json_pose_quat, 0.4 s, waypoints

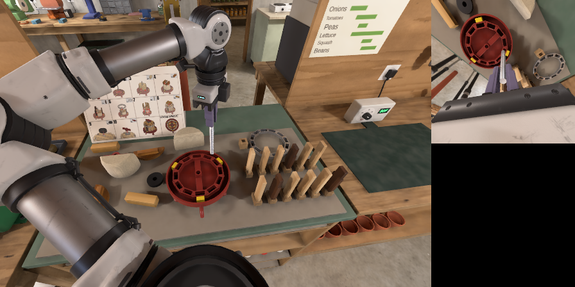R 647 -54 1148, 1 0 -100, 88 -47 1, 13. Base. Camera 251 -11 1466, 69 -10 -72, -14 -99 0
{"arm": {"position": [0.647, -0.054, 1.148], "rotation": [0.003, 0.859, 0.512, 0.007], "gripper": 0.013}, "base": [0.000, 0.000, 0.000]}

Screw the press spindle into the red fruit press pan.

{"arm": {"position": [0.611, -0.008, 1.132], "rotation": [0.002, 0.792, 0.610, 0.004], "gripper": 0.006}}
